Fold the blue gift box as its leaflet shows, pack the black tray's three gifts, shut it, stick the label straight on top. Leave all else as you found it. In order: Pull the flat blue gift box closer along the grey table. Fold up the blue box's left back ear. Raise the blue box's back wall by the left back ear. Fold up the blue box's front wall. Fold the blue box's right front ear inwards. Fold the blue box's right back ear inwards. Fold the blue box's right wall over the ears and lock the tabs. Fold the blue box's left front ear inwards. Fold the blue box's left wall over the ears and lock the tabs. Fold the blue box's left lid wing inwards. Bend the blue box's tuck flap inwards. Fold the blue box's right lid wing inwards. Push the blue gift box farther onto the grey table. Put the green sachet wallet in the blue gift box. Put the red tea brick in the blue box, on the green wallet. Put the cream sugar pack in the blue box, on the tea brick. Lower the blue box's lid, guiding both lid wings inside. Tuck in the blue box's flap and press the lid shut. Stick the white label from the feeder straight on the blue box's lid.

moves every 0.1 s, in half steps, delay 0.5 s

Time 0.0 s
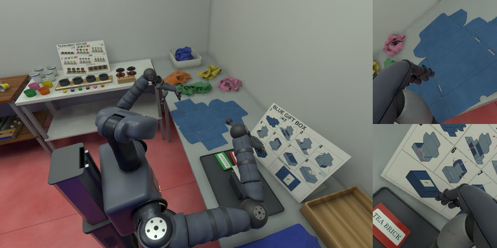C541 R574682408500600500592500539096t515488623i521606624m504606625r487607622l472604602e553661322 L471666501500600500408500461096t515512623i521394624m504394625r487393622l472396602e393672479

hold
R492498471500496500500 L500482500
R483492428500488500500 L500454500
R478488394500484500500 L499432496
R476488386500482500500 L500426494
R474490387501482502500 L499446498
R473490391499482502500e490504385 L501476502
R473488391498482501500
R475488389498482501500 L500500500
R480492416499486502500
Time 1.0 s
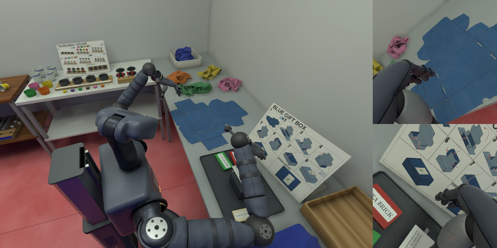C541 R570681393501600500588499547096t515488623i521606624m504606625r487607622l472604602e555664309 L471656501500600500408500461096t515512623i521394624m504394625r487393622l472396602e395666481

R490496461
hold
hold
R500500500500500500500
B500500498
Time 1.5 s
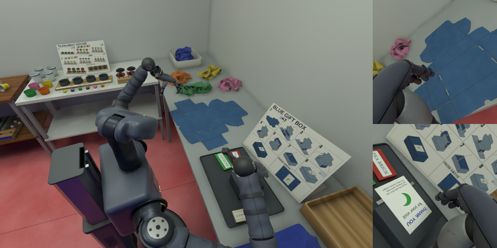C541 R564678364501600500580499560096t515488623i521606624m504606625r487607622l472604602e551665279 L471651501500600500408500461096t515512623i521394624m504394625r487393622l472396602e396661482

B500500492
B500500483
R502500499 B501500474
B501500466
R501500498 L503498497 B501500458
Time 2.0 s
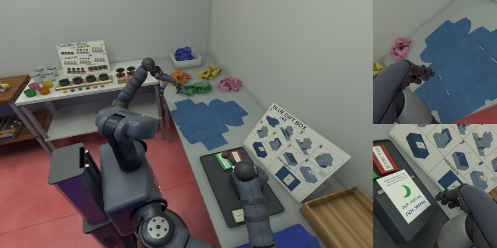C541 R563678362500600500579500562096t515488623i521606624m504606625r487607622l472604602e549665274 L471651501500600500408500461096t515512623i521394624m504394625r487393622l472396602e396661482

B501500451
R499500498 B501500444
R499500498 L502500499 B501500438
B501500432
R499500498 B501500428
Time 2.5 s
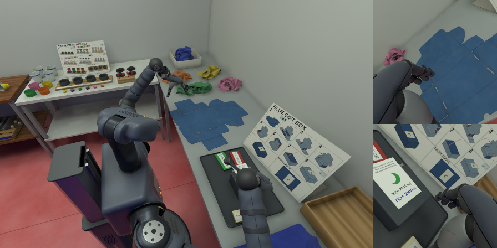C541 R564678351500600500584500555096t515488623i521606624m504606625r487607622l472604602e544665266 L485651497500600500405500469096t515512623i521394624m504394625r487393622l472396602e406661485

B502500424
B502500421
B502500418
R499500498 B501500416
B502500415
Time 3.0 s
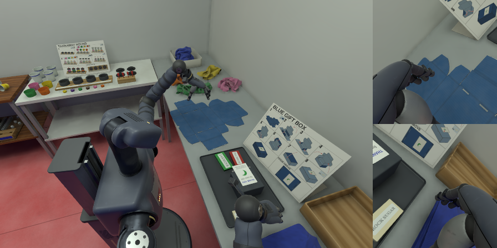C541 R562678322500600500594500535096t515488623i521606624m504606625r487607622l472604602e525665245 L518651482500600500400500491096t515512623i521394624m504394625r487393622l472396602e436660488

L499500498 B502500415
B502500416
L500500500 B501500418
B501500421
B502500425
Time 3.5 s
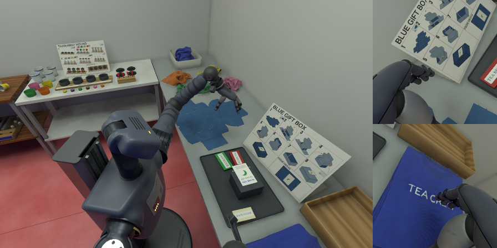C541 R549678285500600500600500505096t515488623i521606624m504606625r487607622l472604602e491665223 L555651452500600500402500521096t515512623i521394624m504394625r487393622l472396602e478660481

B502500430
B501500435
R501500502 B501500440
B501500446
L499500502 B501500454
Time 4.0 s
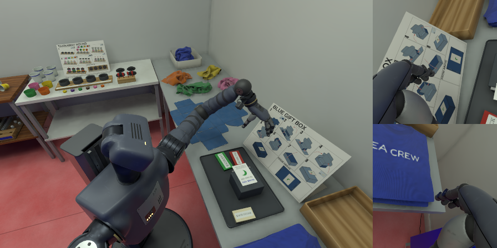C541 R526678254500600500597500475096t515488623i521606624m504606625r487607622l472604602e451665212 L581651411500600500413500549096t515512623i521394624m504394625r487393622l472396602e517660462

B501500462
R501498502 B501500470
B501500477
L501500502 B500500486
R502500501 L501500504
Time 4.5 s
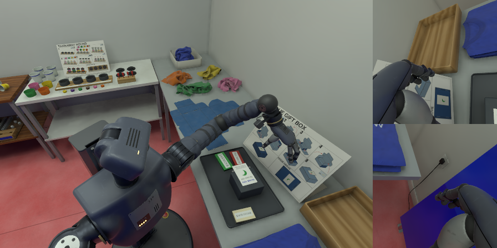C541 R503678236500600500589500454096t515488623i521606624m504606625r487607622l472604602e420665212 L592651377500600500426500568096t515512623i521394624m504394625r487393622l472396602e542660440

R502500501 B496500499
B490500500
B483500501
B476500501
B469500501
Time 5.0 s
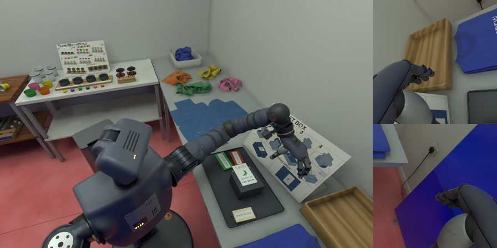C541 R493678231500600500584500446096t515488623i521606624m504606625r487607622l472604602e406665215 L594651363500600500433500574096t515512623i521394624m504394625r487393622l472396602e552661428

B462500501
B456500501
B450500501
B445500501
B440500501
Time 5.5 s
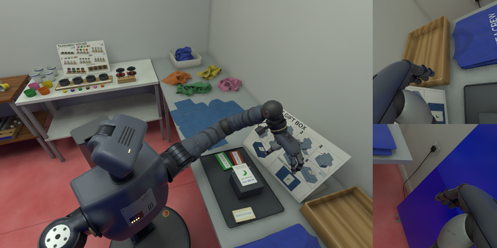C541 R488678237500600500584500446096t515488623i521606624m504606625r487607622l472604602e402665220 L589651370500600500433500574096t515512623i521394624m504394625r487393622l472396602e547661433

B436500500
B433500500
L498498501 B431500500
B428500500
B427500500
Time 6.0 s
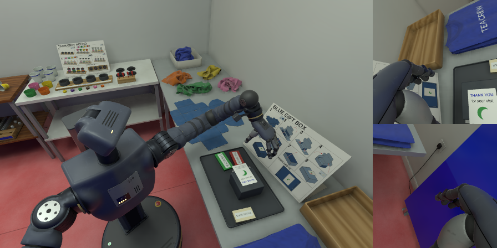C541 R471678256500600500584500446096t515488623i521606624m504606625r487607622l472604602e386665237 L571651389500600500432500574096t515512623i521394624m504394625r487393622l472396602e531661451

B426500501
B426500501
B427500501
B429500500
B431500500
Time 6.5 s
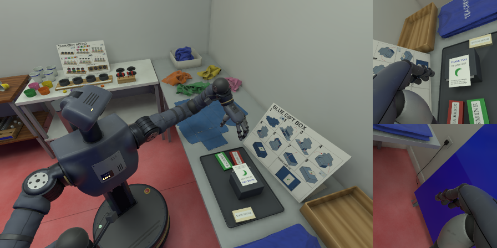C541 R446678283500600500584500446096t515488623i521606624m504606625r487607622l472604602e362665264 L546651416500600500432500574096t515512623i521394624m504394625r487393622l472396602e506661478

B434500500
B438500501
B442500501
B447500500
B452500500
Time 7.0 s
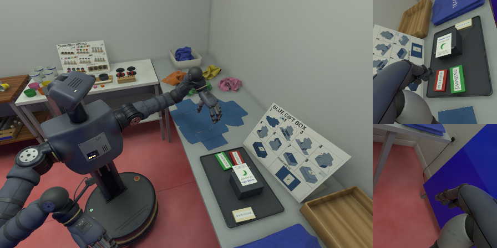C541 R420678312500600500585500447096t515488623i521606624m504606625r487607622l472604602e335665293 L520651445500600500432500574096t515512623i521394624m504394625r487393622l472396602e480661507

B458500500
B464500500
B471500500
B478500500
B486500500
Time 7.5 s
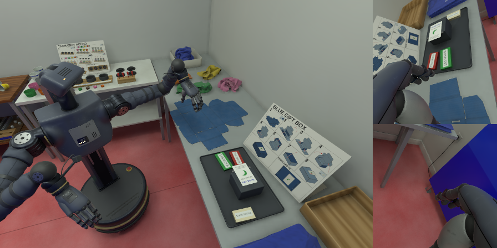C541 R399678335500600500585500447096t515488623i521606624m504606625r487607622l472604602e313665316 L499651469500600500432500573096t515512623i521394624m504394625r487393622l472396602e458661531

B493500500
B498500502
B501500509
B503500518
B505500528
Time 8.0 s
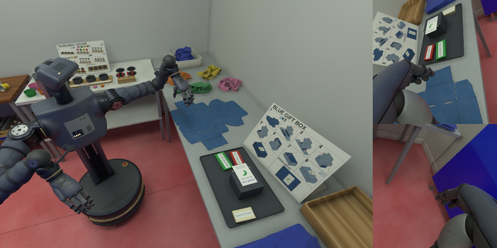C541 R388678347500600500585500447096t515488623i521606624m504606625r487607622l472604602e301665330 L488651481500600500432500573096t515512623i521394624m504394625r487393622l472396602e445661544

L501500502 B506500537
R502500501 L501500502 B507500546
B508500553
L499500502 B509500560
B509500566
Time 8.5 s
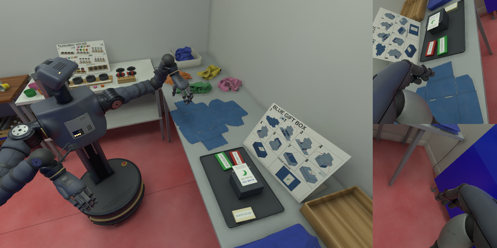C541 R392678349500600500587500450096t515488623i521606624m504606625r487607622l472604602e304665330 L487651486500600500430500571096t515512623i521394624m504394625r487393622l472396602e442661548

L499500502 B510500571
R501500502 B511501576
B512501580
B513501582
B513501583
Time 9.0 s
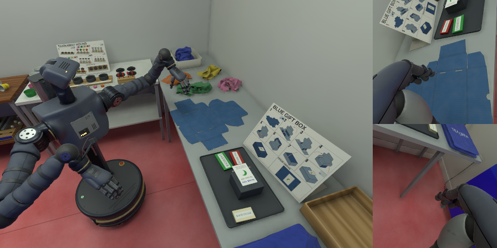C541 R416678360500600500594500467096t515488623i521606624m504606625r487607622l472604602e331665325 L483651513500600500417500556096t515512623i521394624m504394625r487393622l472396602e429661563

R500498500 L500500500 B513501584
B512501583
B512501581
B511501578
B511501574
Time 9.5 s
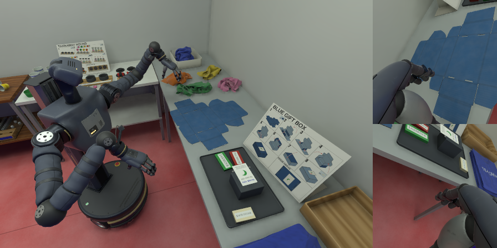C541 R447678385500600500600500495096t515488623i521606624m504606625r487607622l472604602e375665326 L467651550500600500405500530096t515512623i521394624m504394625r487393622l472396602e402661583

B511501569
B510501563
B508500556
R499500498 B507500549
L499498498 B506500541
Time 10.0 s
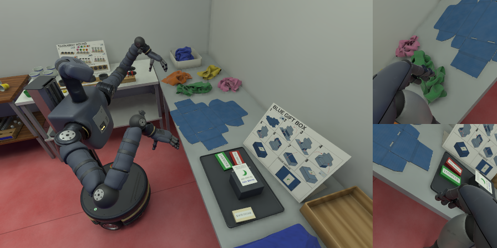C541 R470678419500600500597500525096t515488623i521606624m504606625r487607622l472604602e419665342 L440651583500600500400500501096t515512623i521394624m504394625r487393622l472396602e368661595

B505500533
R499500498 B504500524
R499500496 L501500498 B502500515
L503500497
hold
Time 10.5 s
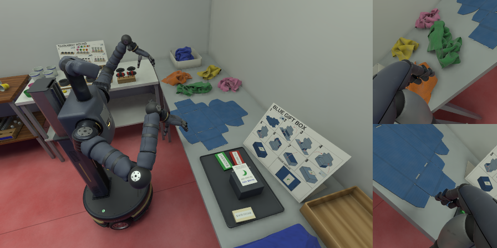C541 R479678446500600500589500545096t515488623i521606624m504606625r487607622l472604602e448665361 L416651600500600500402500480096t515512623i521394624m504394625r487393622l472396602e341661596

R499500498
hold
hold
hold
L543508491501504502500
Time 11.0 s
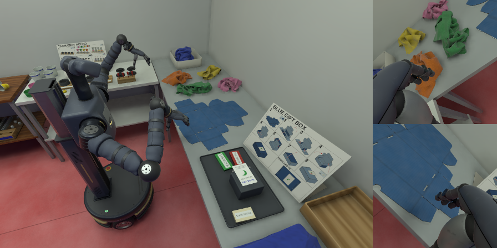C541 R481678454500600500586500551096t515488623i521606624m504606625r487607622l472604602e456665369 L408651604500600500404500473096t515512623i521394624m504394625r487393622l472396602e332661596

L586520480499508504500
L603530475500510506500
L601536473499508504500
L595540475499506502500
R506502500 L592546474499504502500
R541514499499498502500 L590554472499502502500
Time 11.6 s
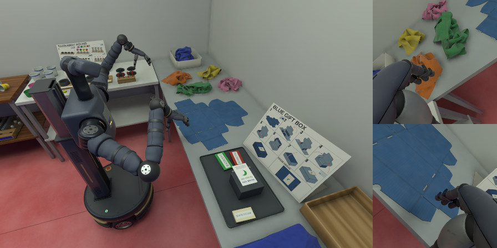C541 R481678454500600500586500551096t515488623i521606624m504606625r487607622l472604602e456665369 L412651604500600500403500475096t515512623i521394624m504394625r487393622l472396602e333659596

R579526500499494502500 L587560471e557458497
R599532499499492502500 L587564469499500502500e565464495
R601534500499492502500 L584564467
R599534501499494502500 L583562464500500500500
R599534501499494502500 L583560462
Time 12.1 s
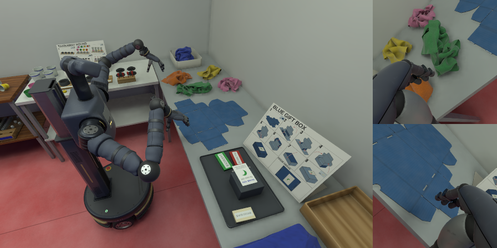C541 R482678454500600500586500551096t515488623i521606624m504606625r487607622l472604602e456665369 L438661597494600499402494481096t515512623i521394624m504394625r487393622l472396602e342641597

R599534501498494501500 L582558458500500500500
R599534501498494501500 L583556453
R599532501498492501500 L582554449e592478465
R599532501498492501500 L581550448
R601532500498494501500 L583548447499502498500
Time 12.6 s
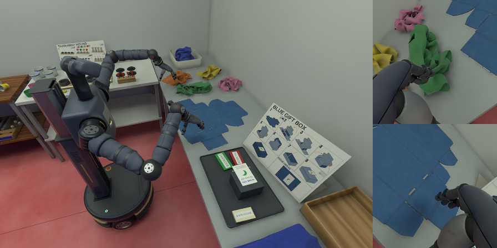C541 R505686454497600498583504556096t515488623i521606624m504606625r487607622l472604602e458669373 L460677589491600499402491482096t515512623i521394624m504394625r487393622l472396602e361630595

R598534501498494501500 L579550448
R575536501498494501500 L565550458
R550540501 L546550469
R525544500 L521550484
R506544500 L505548495e518512491
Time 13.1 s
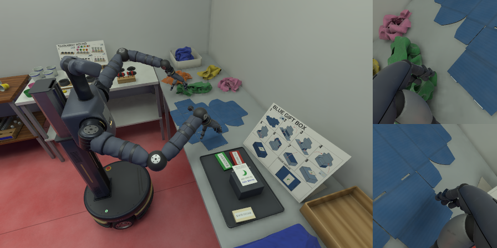C541 R532695454494600496579507561096t515488623i521606624m504606625r487607622l472604602e462668387 L482692576491600499402491482096t515512623i521394624m504394625r487393622l472396602e385624587

R500530500 L500532500e509502494
Le503500497
hold
hold
R481504492 L493502498
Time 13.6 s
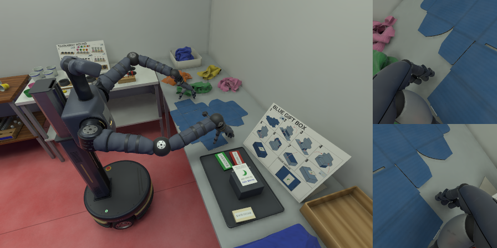C541 R549705454493600494576509564096t515488623i521606624m504606625r487607622l472604602e466666404 L497705567491600498402491483096t515512623i521394624m504394625r487393622l472396602e402629579

R463504485501502502500e491518440 L484502494
R445502479501506502500 L477500490501504502500
R436502478499508502500 L472500489501506502500
R432502479499508502500 L469500492500508500500m500502501
R434502478499508502500m500498501 L467502492500508500500
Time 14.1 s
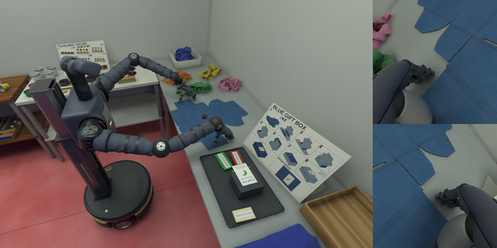C541 R549709454494600495577508564096t515488623i521606624m504606625r487607622l472604602e465668403 L497709567492600498402492483096t515512623i521394624m504394625r487393622l472396602e403629578

R434502476499508502500 L466502490499508502500
R434502476499508504500 L468502488499510502500m500502500
R434502478501508504500m500497501 L466502488501510502500
R437504479501508504500i500499500 L466502490501510502500
R441504480499508502500 L468502490498508501500
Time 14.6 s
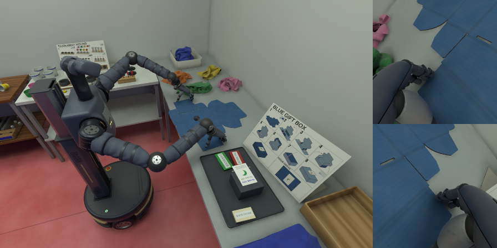C541 R536709449494600495580507560096t515488623i521607624m504608625r487607622l472604602e461674385 L491709565492600499401492487096t515512623i521394624m504393625r487393622l472396602e399627581

R447504481499508502500i500499500m501497500e480496464 L471502491498508501500
R459502486 L478502493501506502500i500501500
R470502489499504504500 L484500496501504502500
R475502492m500498500 L489502497501504502500
R477502492499502502500 L489502497m501502500
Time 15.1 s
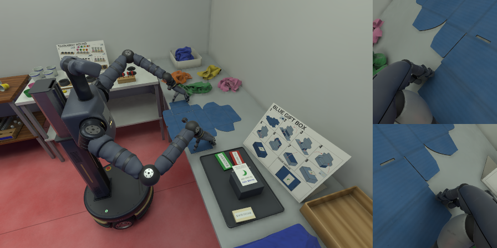C541 R518709444494600496584507554096t515488623i521606624m504607625r487607622l472604602e454677370 L482709562492600500400492495096t515512623i521394624m504393625r487393622l472396602e392626584

R480502493 L486502495
R486498495i500501500m499498501 L489498497i500501501
R501478498 L501476502m500501501
R512460499i500499500 L510458506
R510466499i500499500m500501500 L509464504i500499500m499499500
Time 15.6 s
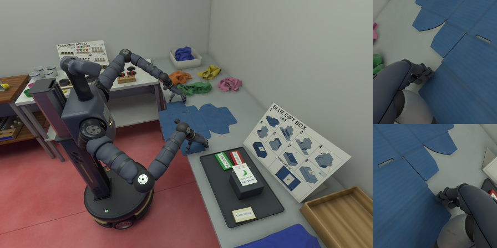C541 R508709440493600496586508550096t515488623i521605624m505606625r487607622l472604602e449676363 L476709560492600500400492500096t515512623i521394624m504394625r487393622l472396602e388625586

R502486499
Ri500501500
Ri500501500 Lm500499500
R500498500
R500492500e500490500 L500492500e499498502
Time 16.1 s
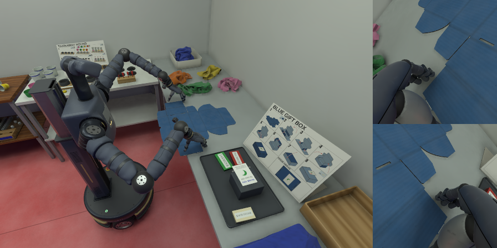C541 R507704439492600496587509549096t515488623i521605624m504604626r487607622l472604602e449675362 L475704560491600500400491501096t515512623i521395625m505395626r487393622l472396602e386624587

R500480500e500478500 L500480500e499484502
R500466500e500464500 L500466500e499468502
R500454500e500456500 L498454501e498456501
R500444500e502452501 L498444501e496452499
R500450500e502456501 L500448500e498456499
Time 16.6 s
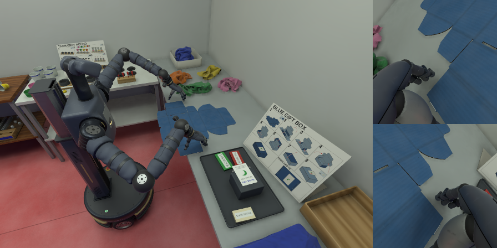C541 R507702439492600495587509549096t515488623i521606624m504606626r487607622l472604602e450674362 L476703560491600500400491501096t515512623i521395624m504394625r487393622l472396602e385623587

R500460500e500460500 L502458499e500462500
R500464500e500462500 L500464500e500462500
R500464500e500464500 L500466500e500462500
R500462500e500462500 L499462498e500462500
R500462500e500462500 L500460500e500462500
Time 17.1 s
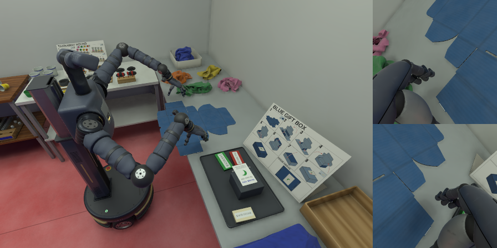C541 R507691439492600496587509549096t515488623i521606624m504606626r487607622l472604602e450665362 L476691561491600500400491501096t515512623i521395624m504394625r487393622l472396602e385615587

R500462500e499462498 L500462500e500462500
R498462501e498464499 L500464500e500462500
R500460500e498462499 L500462500e500460500
R500464500e498460499 L500462500e500460500
R500472500e498462499 L500470500e502464501
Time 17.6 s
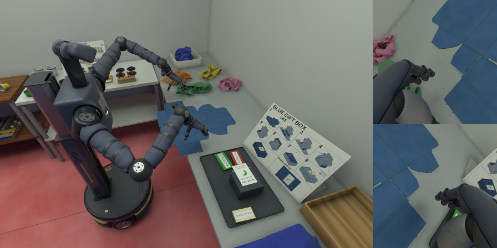C541 R507681439492600496587509549096t515488623i521606624m504606626r487607622l472604602e450654363 L476681560491600500400491501096t515512623i521395624m504394625r487393622l472396602e385604587

R500484500 L500484500e502478501
Le500492500
hold
hold
hold
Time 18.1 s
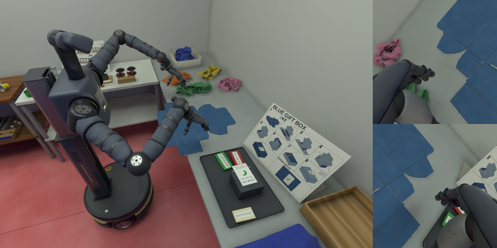C541 R507671439492600496587509549096t515488623i521606624m504606626r487607622l472604602e450644362 L476671561491600500400491501096t515512623i521395624m504394625r487393622l472396602e385594587

hold
L499498502
L496496509
L493490520501498498500
L490482534503494495500e475492507
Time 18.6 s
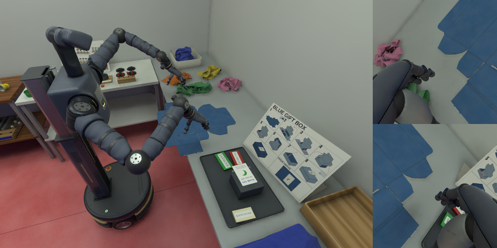C541 R507670439492600495587509549096t515488623i521606624m504606626r487607622l472604602e450641362 L476670561491600500400491501096t515512623i521395624m504394625r487393622l472396602e385591587

L486474547503492495500e465488509
L478470558503490495500e456490512
L472466565503490495500e446494514
L467464573502488493500e438500516
L462464576502486491500e432504516
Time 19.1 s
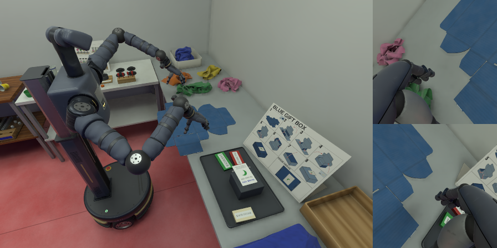C541 R507670439492600496587509549096t515488623i521606624m504606626r487607622l472604602e450641362 L475669564492600501400492500096t515512623i521395624m504394625r487393622l472396602e384591588

L454466576502486491500e427508515
L450470571498488492500e424520516
L449476565496488491500e424530516
L447484557493488489500e425540514
L450492546491490490500e428548511
